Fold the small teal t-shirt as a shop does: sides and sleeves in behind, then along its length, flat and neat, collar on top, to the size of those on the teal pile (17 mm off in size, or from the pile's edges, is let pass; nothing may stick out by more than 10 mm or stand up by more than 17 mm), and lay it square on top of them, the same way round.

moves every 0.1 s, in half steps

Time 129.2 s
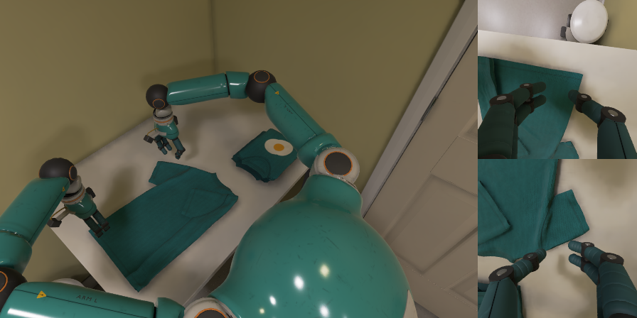C549 R442693428500600499420501560033t500474645i512525647m488525646e517630435 L399694358500600500420500560033t500525645i512475646m488475646e410619286

R458524508502504500500t500503500i500497500 L480524518500504500500t500498500i500501500
R460522508500504502500t500501500i500499500m500498500 L480522518500504500500t500494498i500504499m500505499
R462520508500504502500t500503500i500498500 L482522518500504500500t500499500i500501500m500501500
R464520506t500501500i500499500 L484520516502504500500t500496500i500503500m500502500
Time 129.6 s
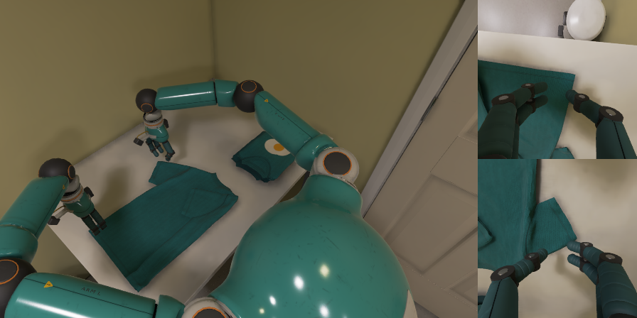C549 R433698430500600500422500562029t500477645i512523646m488523646e508635429 L394700362500600500422501562026t500521644i512478646m488478646e410623291

R468518506500502500500t500502500i500498500 L486516514t500501501i500499501m500499501
R476514504t500499500i500499500 L488512510500502502500t500502501i500501501m500500501
R486506502502502500500i500500501 L494508506
Ri500501500 Lt500502500
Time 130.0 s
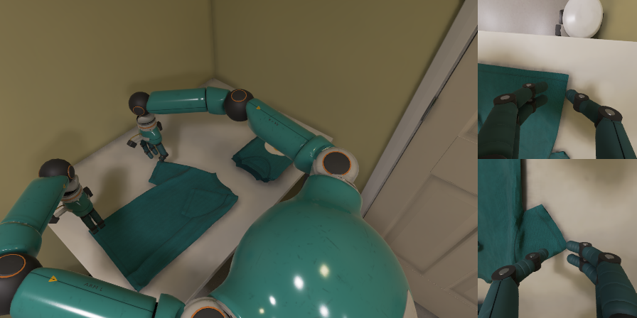C549 R428701431501600500423501563028t500477645i512521647m488523646e502638424 L392703365500600500423500564028t500523646i512478647m488478647e409625294

hold
hold
R500506500 L500504500
R502512500 L502510500
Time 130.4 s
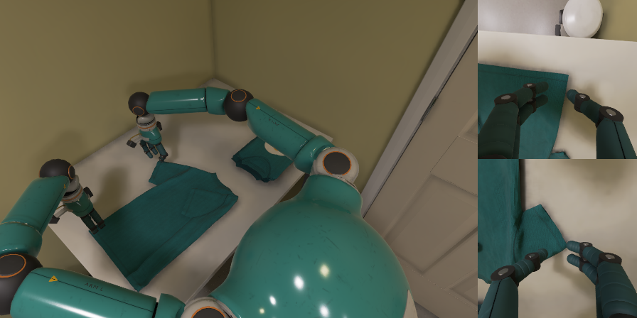C549 R428701431500600500423500564029t500477645i512522646m488523646e502638424 L392703365500600500423500564028t500523645i512478647m488478647e409625294

R502516500 L502516498
R502518500 L500518498
R502520498e502504502 L500520498
R504520500e506504504 L502520500
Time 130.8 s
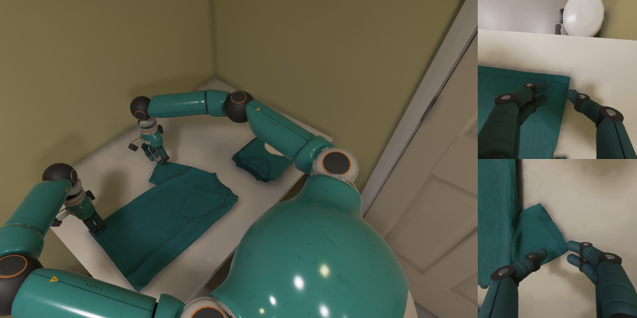C549 R428706431500600500423500563029t500477645i512522646m488523646e503640425 L392707364500600500423500564028t500523645i512478647m488478647e409627294

R504520500e504506504 L502520498
R502520500 L502520498
R502520500 L502522498
R502518500 L500518500
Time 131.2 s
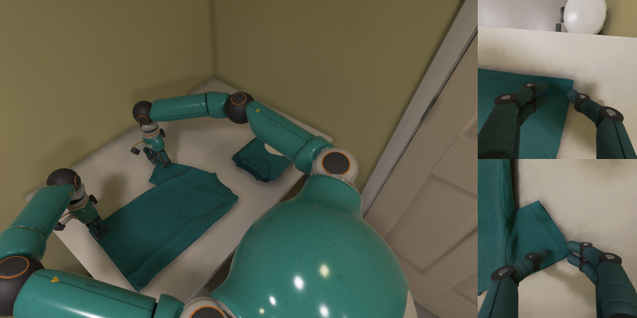C549 R429710431500600500423500564029t500477645i512522646m488522646e503642426 L393711364500600500423500564028t500523645i512478647m488478647e409629294

R502516500 L500516498
R502512500 L500512498
Rm500501500 L500508500
R500504500t500503500i500497500m500498500 L500506500i500499500
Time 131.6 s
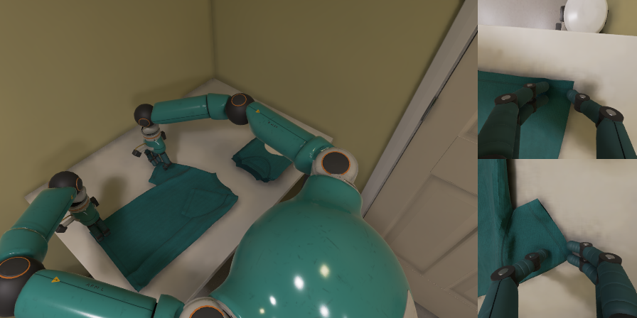C549 R429712431500600500423500564029t500477645i512522646m488523646e503643426 L393713364500600500423500564028t500523645i512479647m488478647e408630294

R500504500t500506499i500495499m500495499
Lm500499500
Rt500505499i500496499 Li500498500
Rt500502500m500498500
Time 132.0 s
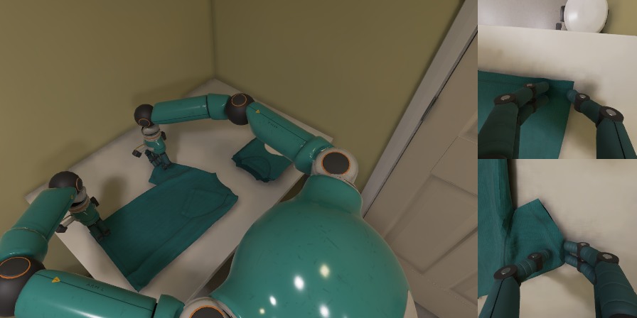C549 R429712431500600500423500564020t500482644i512518646m488519645e503643426 L393713364500600500423500564028t500523645i512479646m488479646e408630294

Ri500499500
Rt500499501i500500501m500500501
Ri500501501m500501501 Li500498501
Lt500498500i500500501m500501500
Lt500496499i500502500m500502500
Rt500498500i500501500 Lt500491497i500506498m500507498
Rt500497501i500502500m500502501 Lt500488496i500509498m500510498
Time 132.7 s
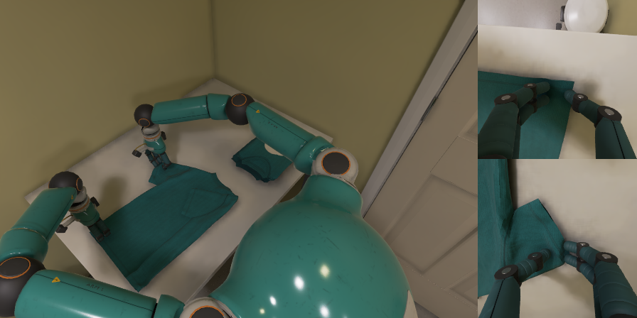C549 R429712431500600500423500564020t500481645i512518646m488518646e503643426 L393714364500600500423500564019t500518644i512481645m488481645e408630294

Rt500499501i500501500m500500501 Lt500489497i500509498m500509498
Rt500502500i500498500m500499500 Lt500491497i500508498m500509498
Rt500505499i500494499m500497499 Lt500495499
Rt500506498m500496499 Lt500500501i500502500m500502500
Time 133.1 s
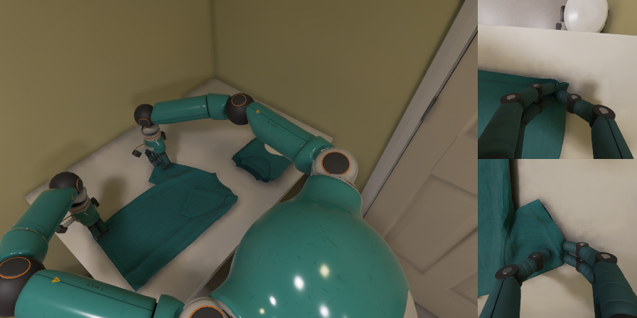C549 R429712431500600500423500564016t500483645i512516646m488517646e503643426 L393714364500600500423500564001t500508641i512490643m488490644e408630294

Rt500506498i500495499m500496499 Lt500502502i500500501
Rt500508497i500494498m500494498 Lt500503502i500499501m500498501
Rt500507498i500494498 L500500500t500506504i500497503m500496503
Rt500509497i500492497m500492498 Lt500503502i500497502m500497502
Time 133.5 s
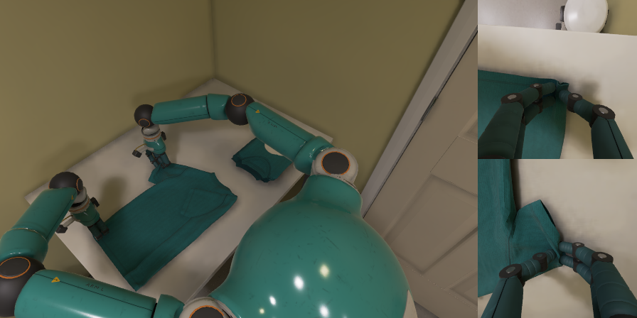C549 R429713431500600500423500564002t500491642i512509644m488511644e503643426 L393714364500600500423500564006t500512644i512489645m488489645e408630294

Rt500508497i500493498m500493498 Lt500498499i500500501m500501500
Rt500514493i500488495m500488496 Lt500488495i500508497m500508497
Rt500515492i500487494m500488495 Lt500480490i500514494m500514494
Rt500515492m500488495 Lt500481490i500515493m500515493
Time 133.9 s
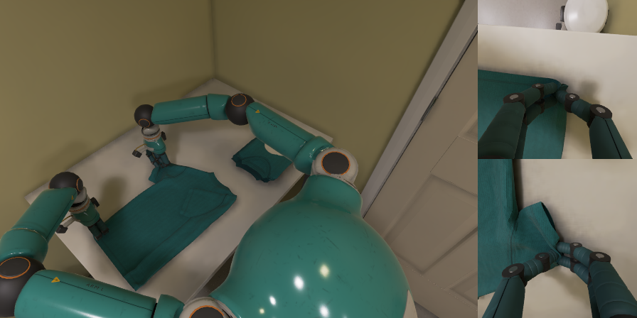C549 R429713431500600500423500564000t500494641i512507644m488507643e503643426 L393714364500600500423500564000t500506642i512492644m488493644e408630294

Rt500515492i500487494 Lt500483491i500514494m500514494
hold
Rt500515492m500488495
Lt500483490i500514494
Lm500514494
Rt500516491i500486494m500487494
Li500515493
R500500500
R502492498 L500496498
R506482496 L502490498e502490496
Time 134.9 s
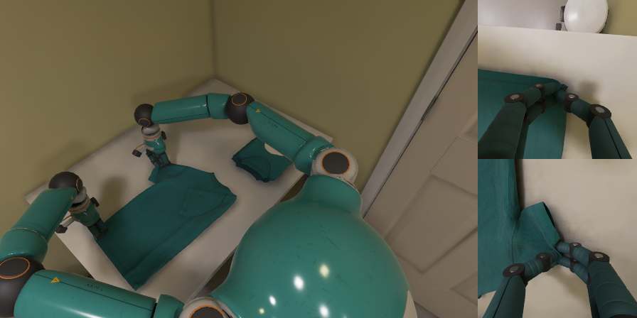C549 R430712431500600500423500564000t500494642i512506644m488507644e504643426 L393714363500600500423500564000t500506642i512492644m488494644e408630294

R508474492 L506484496t500482490e502486494
R510470490 L506482494e502486492
R512466490 L506480496
R512468492 L506482494
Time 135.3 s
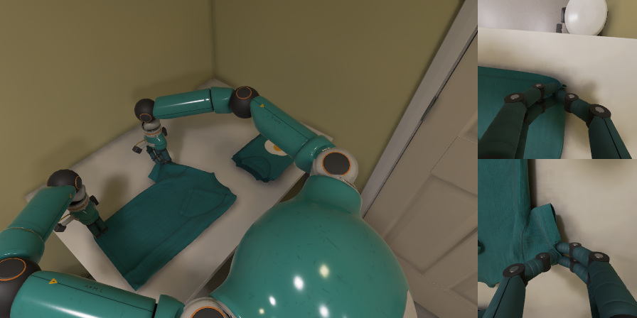C549 R432705429500600501423500564000t500494642i512506644m488507644e506639428 L394710362500600500423500564000t500506643i512492644m488493644e409627293

R510470492 L506480496m500514493
R508474492 L506484496
R506484494
L500498498
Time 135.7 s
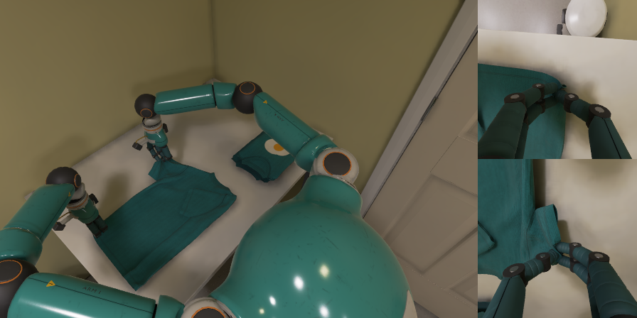C549 R434700427500600500423500564000t500494642i512506644m488507644e509635430 L395707362500600500423500564000t500506643i512492645m488493644e409625291

L500500500
hold
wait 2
R504494496 L502498498
R510486492500500502500e510480506 L504496496502500502500
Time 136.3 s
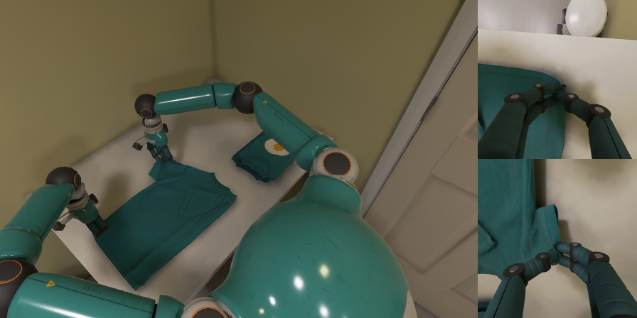C549 R434700427500600500423500564000t500494642i512506644m488507644e509635430 L395706362500600500423500564000t500506643i512492645m488493644e409625291

R512480488e516478508 L506492494
R514480486502500502500 L508492494502500502500
R516482486502500502500 L508494492502500502500
R518478484502500502500 L508492492504500504500
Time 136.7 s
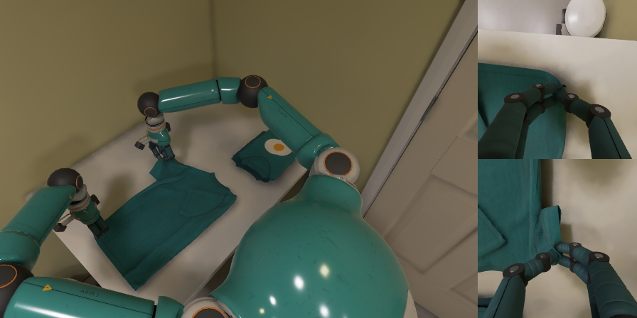C549 R437695424499600501423498563000t500494642i512506644m488507644e513631432 L397705360498600502423497564000t500506643i512492645m488493644e409623288

R520478482502500502500 L510492490
R522478480502500502500 L510494490502500504500
R522480478502500504500 L510494490502500504500
R524482476 L512494490504500504500
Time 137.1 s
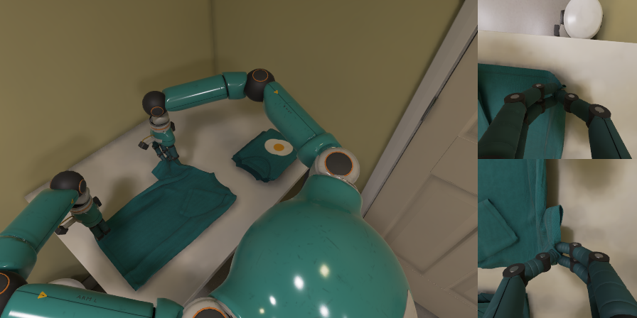C549 R441691420497600503423496563000t500494642i512506644m488507644e517627434 L399703358495600504423494563000t500506643i512492645m488493644e409622285

R528480476502500502500 L514494488504500504500
R530480474502500504500 L514496488504500506500
R530482472504500504500e522478506 L514496488506500506500
R530486472504500504500e522474504 L514496486506500506500
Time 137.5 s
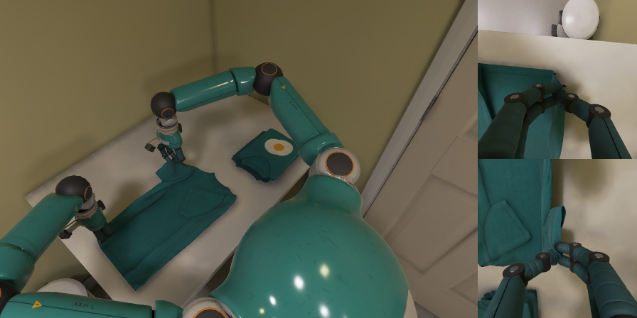C549 R447687415494600505423492563000t500494642i512506644m488507644e523623436 L402702356491599507423489563000t500506643i512492645m488493644e409620280

R532488470502500504500e522482506 L514496486504500506500
R532492470502500504500 L516498488506500508500
R532500470504500504500 L516502488506500508500
R532506470504500504500 L514502488506500506500
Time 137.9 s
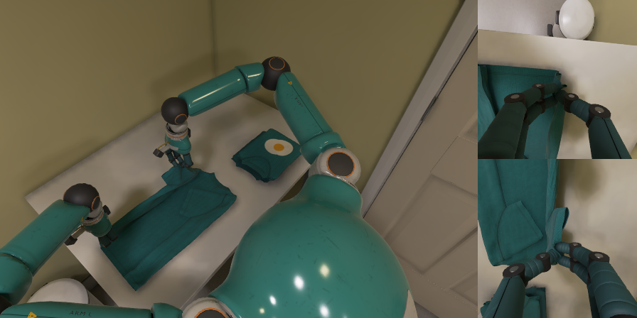C549 R455685407490599508423487563000t500494642i512506644m488507644e527620438 L405702353485598512424481562000t500505643i512492644m488493644e410619275

R532514470 L514506488506500506500
R532518470502500502500 L514508488506500508500
R530522472504500504500 L514510488506500508500
R528524474504500504500 L512508488506500508500
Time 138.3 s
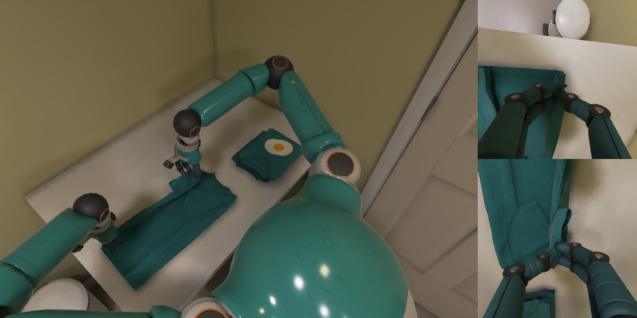C549 R461689401487599511424483562000t500494642i512506644m488507644e529620439 L408703350480597517426474561000t500505643i512492644m488493644e410619271

R528522474502500504500 L510508488506500506500
R526522476502500504500e502498500 L512510490504500506500e502496492
R524522478 L512510490504500506500
R522522480502500502500 L510508492504500506500
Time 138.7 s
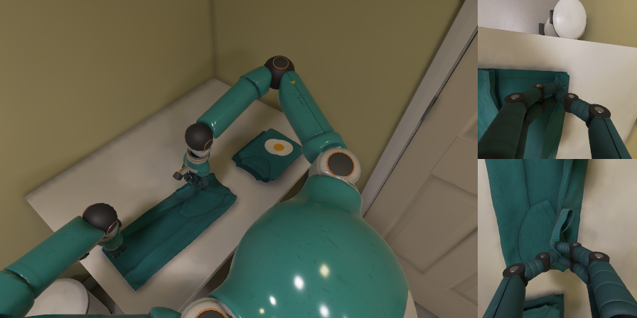C549 R466693396484598513424480562000t500494642i512506644m488507644e530620439 L410705348476595520427469561000t500505643i512492644m488493644e410619269

R520524480502500502500 L508510492504500504500
R518524482502500502500 L508510492504500504500
R518522484502500502500 L508510492504500504500
R516522486502500502500 L508508494504500504500
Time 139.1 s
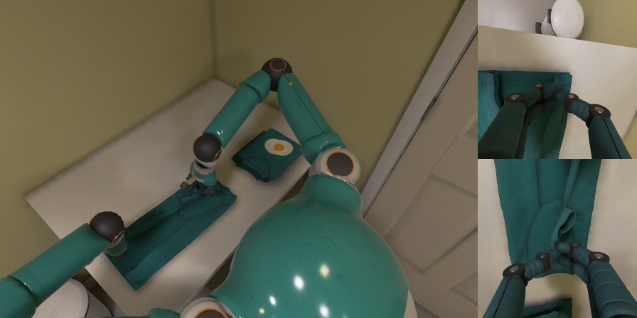C549 R471699392483597515425477562000t500494642i512506644m488507644e528622439 L412707346472593523428464559000t500505643i512492644m488493644e410620267

R514520488 L506508496
R512518490500500502500 L504508496502500502500
R506510494 L502504498502500502500
hold
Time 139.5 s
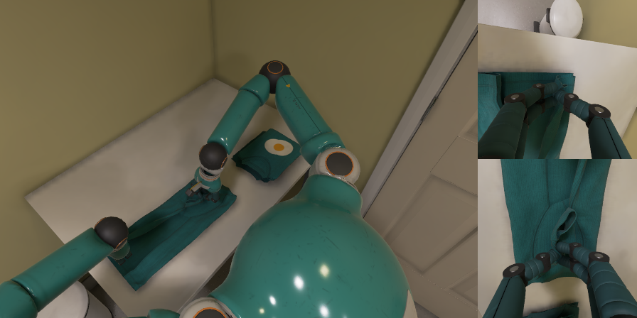C549 R474702390481597515425476562000t500494642i512506644m488507644e527624439 L413709346470592525429461559000t500505643i512492644m488493644e410621267

L500500500
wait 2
R500500500
R504502496 L502502496500500502500
R508506492502500500500 L506504494
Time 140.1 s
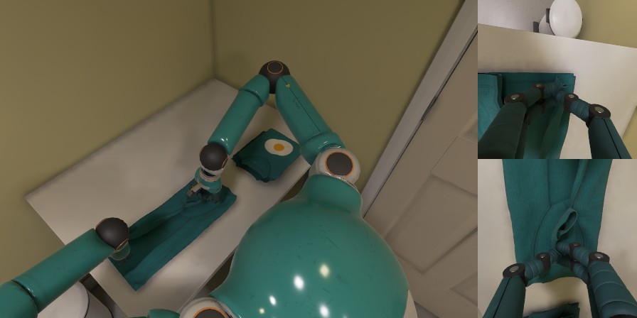C549 R474702389481597515425476562000t500494642i512506644m488507644e527624439 L413709345470592525429461559000t500505643i512492644m488493644e410622267

R510508488 L508506492502500502500
R510508486 L508506492504500504500
R510508484500500502500 L508506492
R512510484 L508506492502500504500
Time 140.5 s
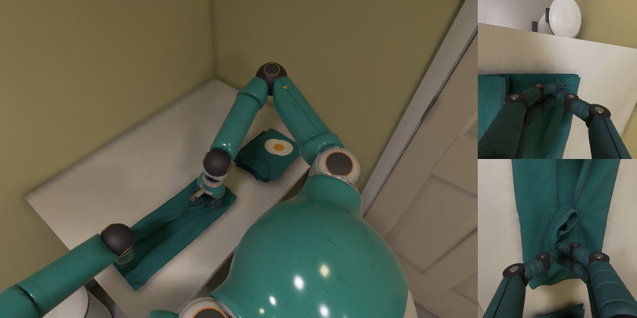C549 R476704386480597516425475562000t500494642i512506644m488507644e525625438 L415710343468591527430458558000t500505643i512492644m488494644e410623265

R512510486 L508506490502500504500
R510510488e490500494 L508506490504500502500
R508510488502500500500e486496492 L510506492504500502500
R508510488 L508506494
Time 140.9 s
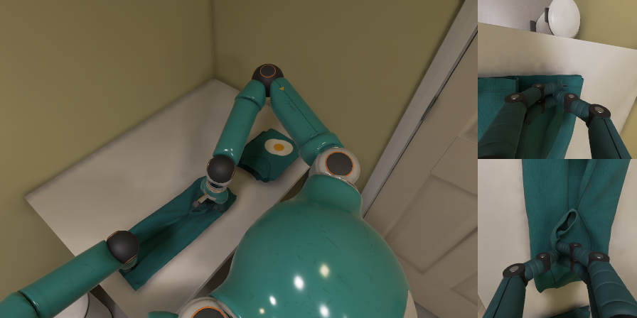C549 R478707383480597517425474561000t500494642i512506644m488507644e523626437 L417711341466589529431455557000t500505643i512492644m488494644e410624264

R508510490 L506506494500500502500
R508510492 L506504494502500502500
R506506492 L506502494502500502500
R504504494 L504502496
